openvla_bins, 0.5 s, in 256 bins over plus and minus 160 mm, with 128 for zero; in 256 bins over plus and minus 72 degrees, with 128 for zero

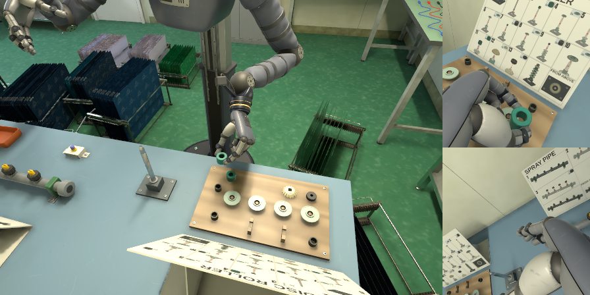R -439 -294 635, 80 60 -2, -59 77 -24, 96, tips 15 -12 123, 21 106 124, 4 106 125, -13 107 122, -28 104 102. L 6 27 723, -55 81 22, -59 -56 58, 15, tips 15 -24 124, 16 -63 126, 7 -45 62, -10 -42 56, -22 -42 51. Base. Camera 676, -4 -69 -73

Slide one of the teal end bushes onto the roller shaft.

128 128 128 128 128 128 255 128 128 128 128 128 128 128 128 128 128 128 128 128 128 128 48 97 96 129 141 141 1 128 128 128 128 128 128 128 128 128 128 128 128 128 128 128 128 128 128
